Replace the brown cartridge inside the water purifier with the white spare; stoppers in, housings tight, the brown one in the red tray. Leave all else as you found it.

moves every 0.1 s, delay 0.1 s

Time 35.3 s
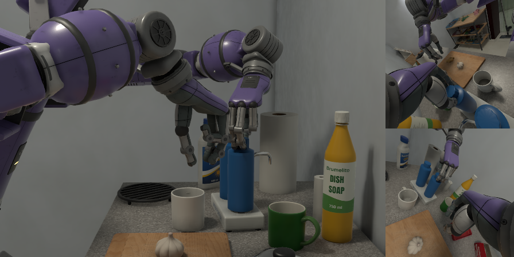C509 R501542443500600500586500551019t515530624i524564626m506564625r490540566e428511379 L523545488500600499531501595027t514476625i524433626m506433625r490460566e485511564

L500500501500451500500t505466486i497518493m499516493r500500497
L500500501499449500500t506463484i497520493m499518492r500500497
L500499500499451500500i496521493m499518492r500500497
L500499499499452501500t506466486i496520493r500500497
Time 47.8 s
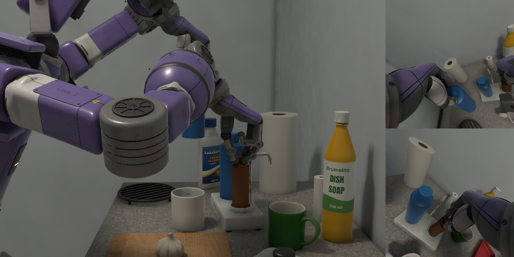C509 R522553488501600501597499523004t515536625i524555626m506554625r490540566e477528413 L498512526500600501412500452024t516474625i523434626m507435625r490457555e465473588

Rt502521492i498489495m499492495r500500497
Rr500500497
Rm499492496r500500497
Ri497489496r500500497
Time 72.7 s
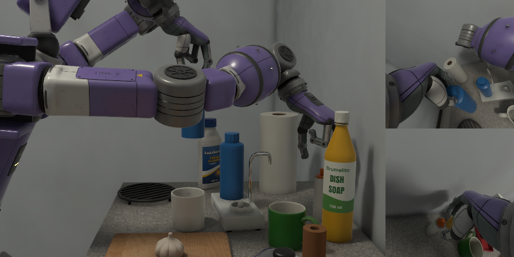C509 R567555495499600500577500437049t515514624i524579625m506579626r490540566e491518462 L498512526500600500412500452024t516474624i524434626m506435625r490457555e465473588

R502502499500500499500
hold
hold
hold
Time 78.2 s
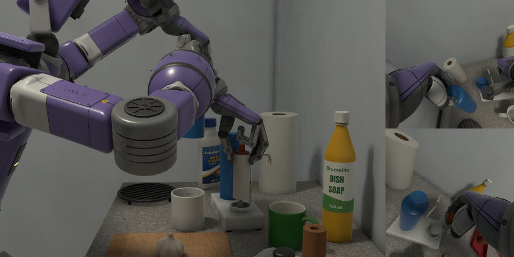C509 R523554487500600500600500499026t516526624i523567625m506566625r490543556e479529417 L498512526500600500412500452024t515474624i524434626m507435625r490457555e465473588

R499509500
R499506500
R500504500
hold
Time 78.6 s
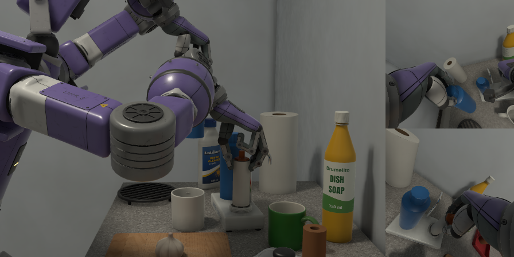C509 R523556487501600501600499499026t515526624i523567625m506566625r490543556e479530417 L498512526500600500412500452024t516474624i524434626m507435625r490457555e465473588

R500504500
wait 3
R500507500
R499510501
R499512501
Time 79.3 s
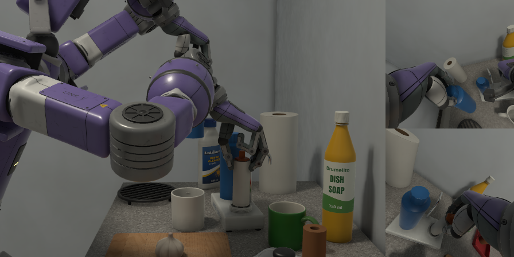C509 R523557488501600501600499499026t515526624i523567625m506566625r490543556e479531417 L498512526500600500412500452024t516474624i524434626m507435625r490457555e465473588

R499514502
R499513501
R499511501t503542481i498477492
hold
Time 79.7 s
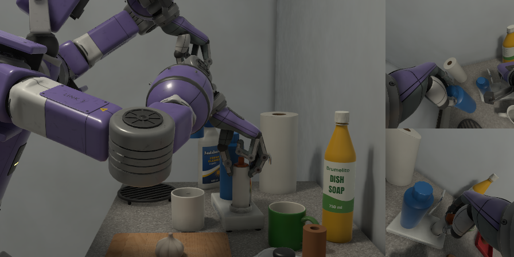C509 R523560488501600501600499499026t515525624i523566625m506566625r490543556e478532417 L498512526500600500412500452024t516474624i524434626m507435625r490457555e465473588

hold
Rt506542481i497478492
hold
R499510500
R499512500
R499515500
R499518500e498504498
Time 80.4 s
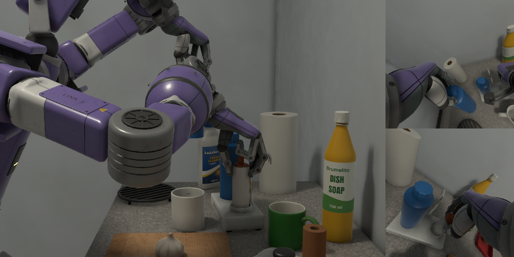C509 R523560488502600501600498499025t515525624i524566625m506566625r490543556e478533417 L498512526500600500412500452024t516474624i524434626m507435625r490457555e465473588

R499520500
R499520500
hold
R498517500
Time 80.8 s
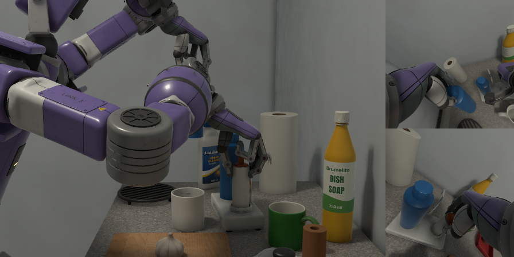C509 R523560488503600501600497499025t515525624i524566625m506565624r490543556e478532417 L498512526500600500412500452024t516474624i524434626m507435625r490457555e465473588

R498513500
R499510500
R499507500
R498506500
hold
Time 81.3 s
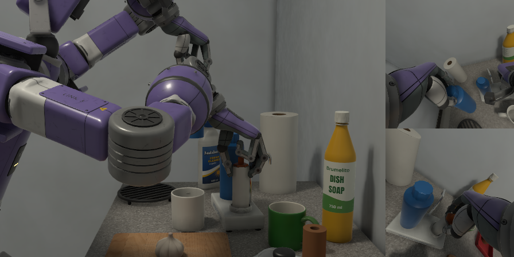C509 R523560488501600501600499499025t515525624i524566625m506566625r490543556e479532417 L498512526500600500412500452024t516474624i524434626m507435625r490457555e465473588

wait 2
Rt502523493i498489497m500489496
R499506500t500499500i500499500m500499500
R499505500i500501500m500501500
Rt500499500i500501500m500501500
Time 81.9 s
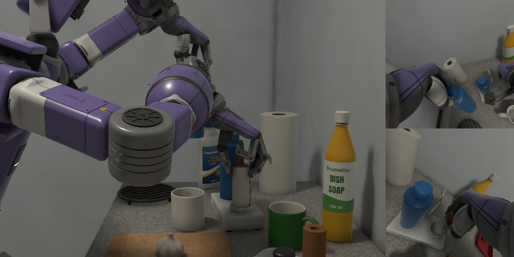C509 R523560488501600501600499499030t515523624i524568625m506567625r490543556e479532417 L498512526500600500412500452024t516474624i524434626m507435625r490457555e465473588

R499503501t500499500i500502500m500502500
Rt500498500i500502500m500502500
Rt500492500i500508500m500509500r500498504
R499500500t500491500i500511500m501514500r500499505
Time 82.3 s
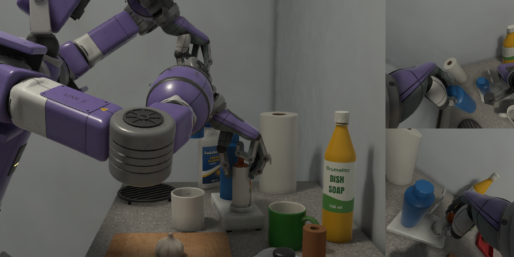C509 R522561488500600500600500499036t515520624i524572625m506571625r490543557e479532417 L498512526500600500412500452024t516474624i524434626m507435625r490457555e465473588

Ri500508500m501510500r500499505
R500499499t500498500i500503500m500503500r500499505
R500494500500498500500r500499505
R500487500500497500500m500498500r500499504 L500499500
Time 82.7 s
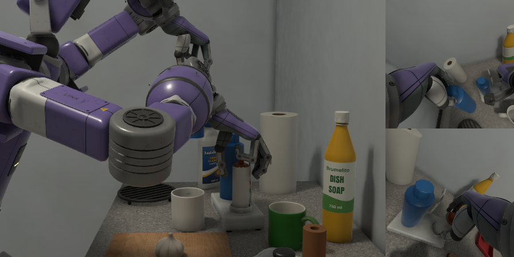C509 R522560488500600500600500500050t515514624i524579625m506580625r490541564e479532417 L498512526500600500412500452024t516474624i524434626m507435625r490457555e465473588

R500476500500495500500 L501497499
R499467498500492500500 L502494496
R496465491500490500500 L507490489500499500500
R492468483500489500500e491482480 L512488480
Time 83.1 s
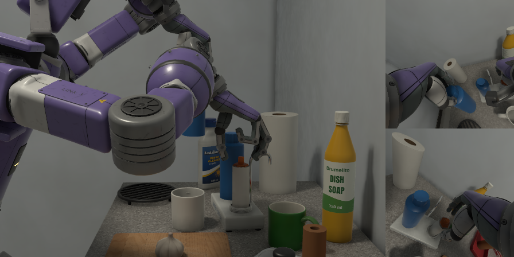C509 R522548487501600500599499511050t515514624i524579625m506579625r490540566e479526415 L500510524500600500412500452024t515474624i524434626m507435625r490457555e466472586

R486478470500488500500e479486467 L519488470501498500500
R482488460500487500500 L523489463
R478497453500487501500 L526490458500498499500
R477500451500487501500 L527492456
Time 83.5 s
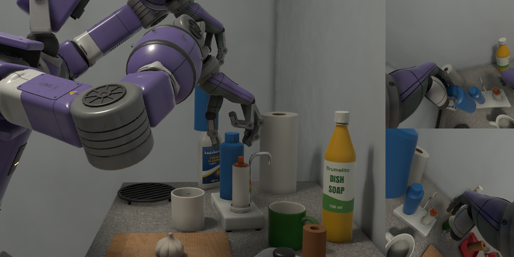C509 R514541471501600500596499529050t515514624i524579625m506579625r490540566e466522398 L509505509499600501414500450024t516474624i524434626m507435625r490457555e471469569

R477501452500488500500 L527493458500498499500
R477502452500488500500 L526495460e504499452
R479502455500489501500 L522501466499498499500e502502460
R481501460500490501500 L517509473499498499500e503506469
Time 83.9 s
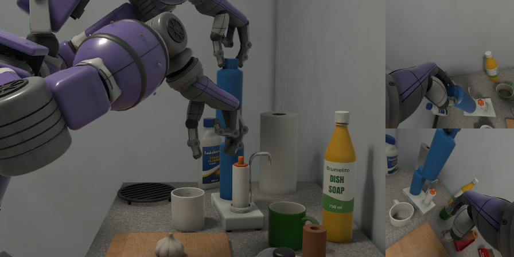C509 R504542451501600500589499545050t515514624i524579625m506579625r490540566e440517382 L520504492500600501415500447024t516474624i524434626m507435625r490457555e473469549

R487501473500494500500 L510517485
R493500483500496500500 L506520493500499500500
R497500492 L503517498
L501511499
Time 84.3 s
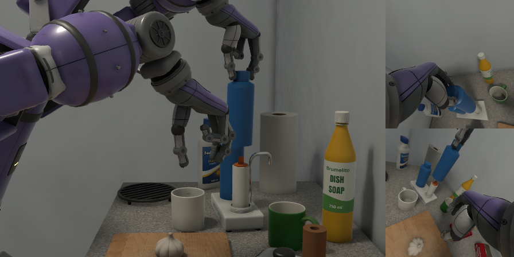C509 R501542443501600500586499552050t515514624i524579625m506579625r490540566e428512379 L523511488499600501416500446024t516474624i524434626m507435625r490457555e475473544

L499505500
hold
hold
hold
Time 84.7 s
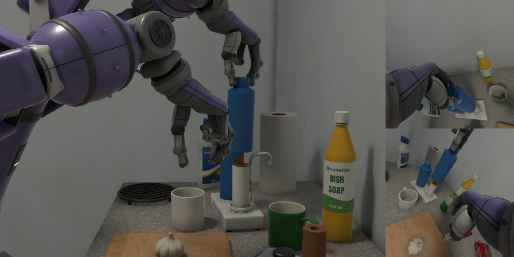C509 R501542443500600500586500552050t515514624i524579625m506579625r490540566e428512379 L522513488500600500416500446024t516474624i524434626m507435625r490457555e475473544

hold
hold
hold
L501503501500496500500
L502508501500492500500
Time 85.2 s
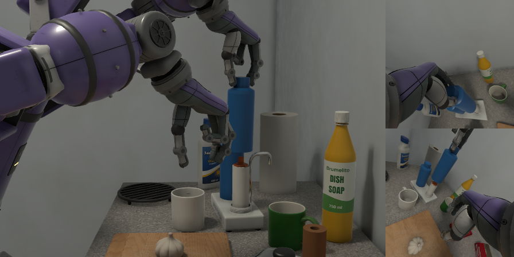C509 R501542443500600500586500552050t515514624i524579625m506579625r490540566e428512379 L523513488500600500417500444024t516474624i524434626m507435625r490457555e476474544

L502518501500487500500
L502527501500481499500
L501534501500477500500
L500538500500476500500e505519481
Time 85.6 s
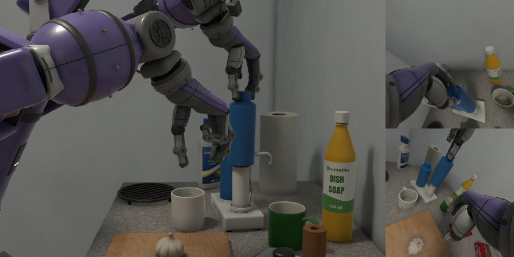C509 R501542443500600500586500552050t515514624i524579625m506579625r490540566e428512379 L523523489500600500434500425024t516474624i524434626m507435625r490457555e478480539

L500538500500477500500
L500536500501479500500t504477493m499507498
L500529500500484500500
L499523500500490500500
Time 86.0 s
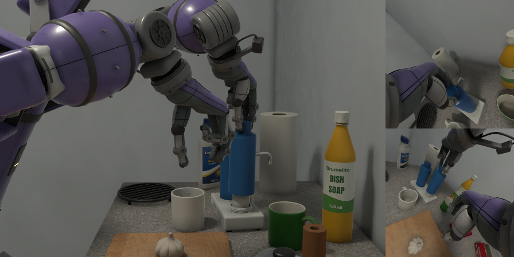C509 R501542443500600500586500552050t515514624i524579625m506579625r490540566e429512379 L523539489500600500459500409024t516474624i524434626m506435625r490457555e480488532

L500515501
L500511500500499500500
L500507500t503478493m500506498
L500504500
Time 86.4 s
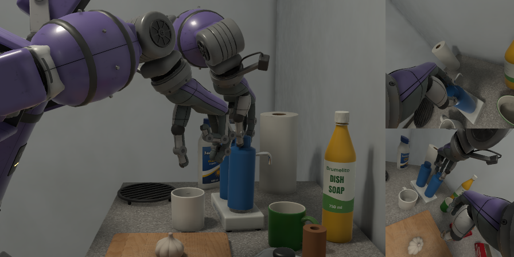C509 R500542443500600500586500552050t515514624i524579625m506579625r490540566e429512379 L523544489500600500463500407024t516474624i524435626m505435625r490457555e481492532

L501503500
hold
Lt503476493
hold
hold
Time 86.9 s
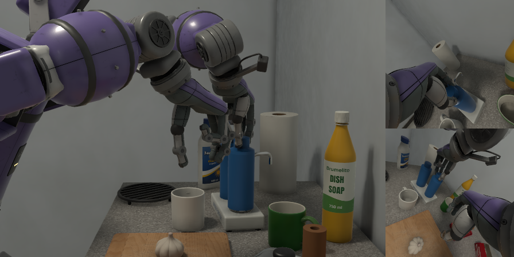C509 R500542443500600500586499552050t515514624i524579625m506579625r490540566e428512379 L523544489500600500463500407024t515474624i524435626m505435625r490457555e481492532

L502502500500512500500
L501503500500525500500
L501503500500539500500e506498535
L502502500500549500500
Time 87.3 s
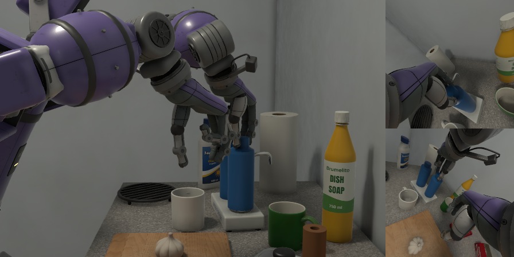C509 R500542443500600500586499552050t515514624i524579625m506579625r490540566e428512379 L523544489500600501435501424024t515474624i523435625m505435625r490457555e482490540

L502502500499554501500
L501502500499556501500e500500553
L501502500500556500500
R500501500 L501502500500555500500e496510548
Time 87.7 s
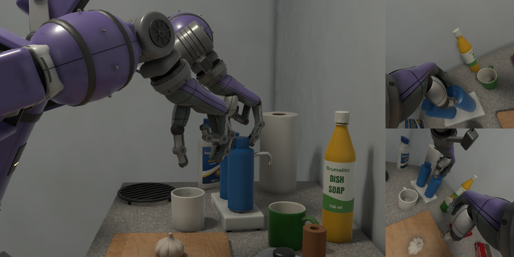C509 R500542443500600500586499552050t515514624i524579625m506579625r490540566e428512379 L523544489500600501400500502024t516474624i523435625m505436625r490457555e482490561

L500502500499556500500e494512545
L500502500499556500500
L500502500499554500500
L500502500499551500500t502478493m501505498
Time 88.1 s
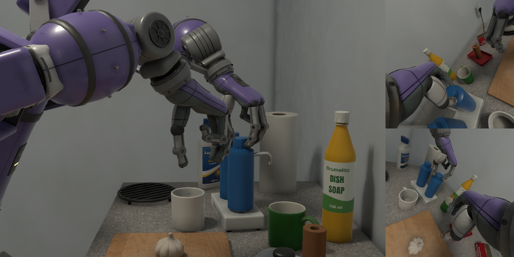C509 R500542443500600500586499552050t515514624i524579625m506579625r490540566e428512379 L523544489499600501424499565023t516474624i524434626m505436625r490457555e481497576

L500501500499549500500
L500501500499549500500
L500501500499550500500
L500501500500553500500
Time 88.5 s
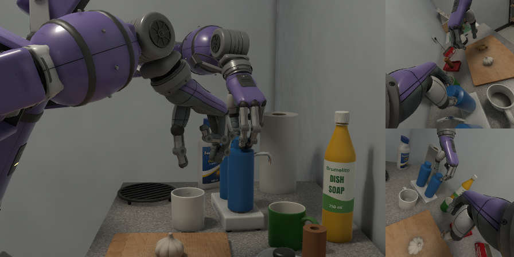C509 R500542443500600500586500551050t515514624i524579625m506579625r490540566e428512379 L523544489500600501495499600024t516473624i524434626m506435625r490457555e483507573

L500502500499550500500t500487497i499509498m500503499
L499502500499540500500t500499500i500501500m500501500
L499501501500522499500t500501500i500499500m500499500
L500501501501497500500t500502500i500499500m500499500
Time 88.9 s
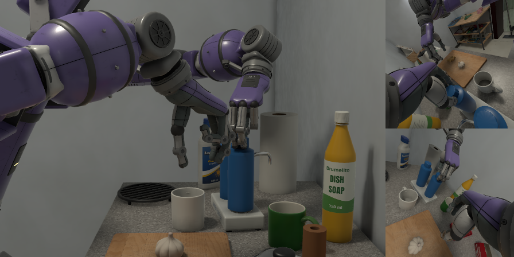C509 R500542443500600500586500552050t515514624i524579625m506579625r490540566e428512379 L523544488500600500540500592026t516475625i524433626m506434625r490457555e486511560

L500501501501474500500t500502500i500498500m500498500e495497528
L500501501501457500500t500502500i500498500m500497500
L500500501500449500500t500505500i499494500m500493500r500501503
L500499500499448500500t499503500i499494499m500494500r500503506
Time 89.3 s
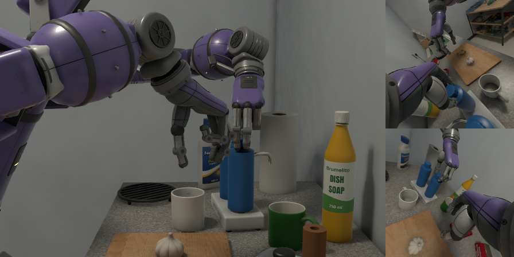C509 R500542443500600500586500552050t515514624i524579625m506579625r490540566e428512379 L523545489500600502489498599033t516478624i524429626m506430625r490457556e483508573

L499499500499451499500i500497499m500497500r500503507e491473520
L499499500500452500500r500501506
L500499499500451500500r500500504e500486495
L500500499500449500500r500500503
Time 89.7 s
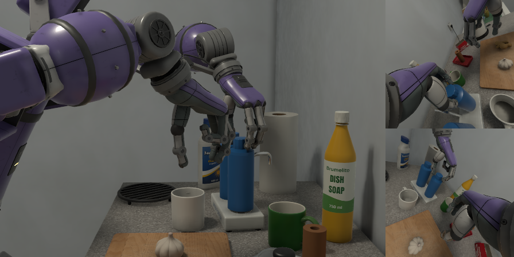C509 R500542443500600500586500552050t515514624i524579625m506579625r490540566e428512379 L523544489500600501427499568038t515480624i524426625m506427625r490460564e481499576

L500501499499446500500
L500500499500445500500
L500499499501444500500e506487454
L500500500501444500500e503484448
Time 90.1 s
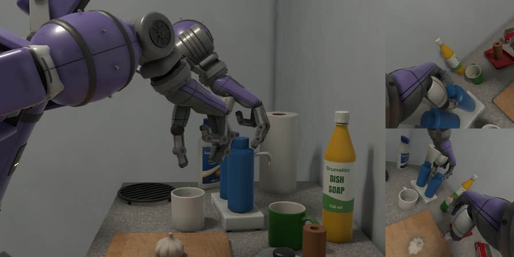C509 R500542443500600500586500552050t515514624i524579625m506579625r490540566e428512379 L523545489500600500400500496038t515480624i524426625m506427625r490460566e483495562

L500500500501444500500
L500500500501444500500e499499448
L499500499501445501500t500498500i500501500m500502500
L499500499501454501500t500495500i500504500m500505500
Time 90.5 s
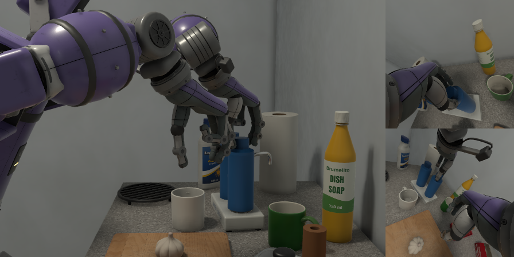C509 R500542443500600500586500552050t515514624i524579625m506579625r490540566e428512379 L523544489500600500434500425037t515479624i524426625m506427625r490460566e483493541

L499501500500466500500m500505500e496504468
L499501500500489500500t500495500i500504500m500505500
L499500500500513500500t499500500i500504500m500504500
L500500501500534500500t500501500i500504500e503490529
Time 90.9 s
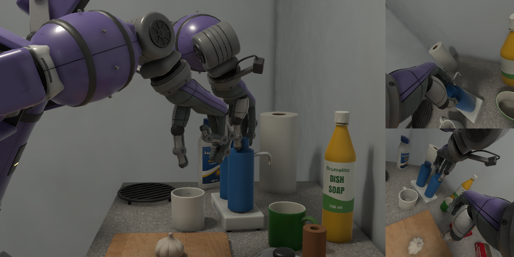C509 R500542443500600500586499552050t515514624i524579625m506579625r490540566e428512379 L523544488500600500450500413028t516476625i524432625m506433626r490460566e482494536

L500500501500547500500t500495499i500501500m500502499
L500500500500553500500t501477493i499507498m500509496r500499498e501491548
L500500500500555500500t503463486i498514495m500515493r500500497
L500499501500555500500t502464485i498515495m500516493r500500497e497501553
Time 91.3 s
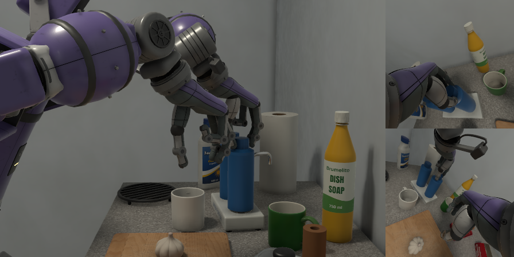C509 R500542443500600500586499552050t515514624i524579625m506579625r490540566e428512379 L523545488500600501405500468024t517473624i524434625m506434625r490459564e483490554

L501499501499556501500t501466486r500500497
L501499500499555501500t500469488i498514496m499515494r500500497e495513545
R500500500 L501499500499555500500t499473490i498512496m499513495r500500497
L501499500499553500500t498477492i498509497m500511496r500499497
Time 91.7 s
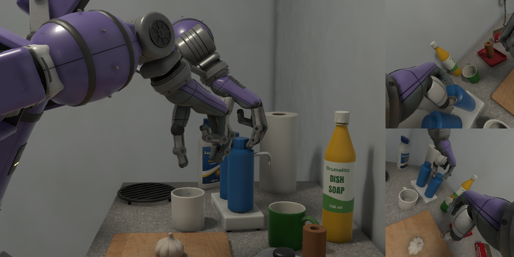C509 R500542443500600500586499552050t515514624i524579625m506579625r490540566e428511379 L523545489500600501412499547023t518472624i524434625m505434625r490460560e481495573

L501499500499550500500t497482494i499507498m501509497r500499497
L501499500499549500500t497485496i499506499m501508498
L501499500499548500500t496486496m500507497r500499498
L501499500499550501500t496487497
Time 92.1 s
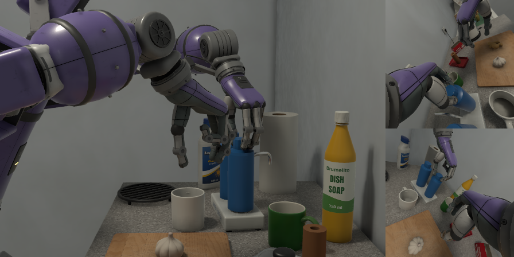C509 R500542443500600500586500552050t515514624i524579625m506579625r490540566e428512379 L523545489500600501465499594025t517473624i524433625m506434625r490458557e482505576

L501499500499552500500m500507497r500499499
L501499500499550500500t498491498i500504499m500505499
L501499500500542500500t500498499i500501500m500501500
L500499500500530500500t500501500i500499500m500499500r500501501
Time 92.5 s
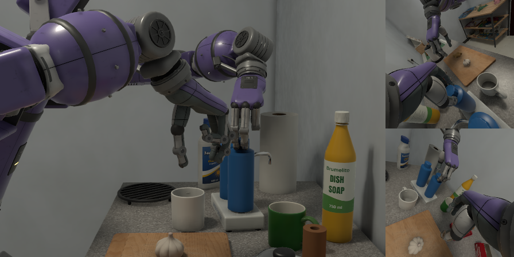C509 R500542443500600500586500552050t515514624i524579625m506579625r490540566e428512379 L523545489500600500538500593026t518474624i524432625m506433626r490457556e485511562

L500499500500515500500t499501500i500499500m500499500
Lt499502500i500498500m500498500
Lt499502500i500498500m500497500
L500501500t499505500i500495500m500495500r500500502
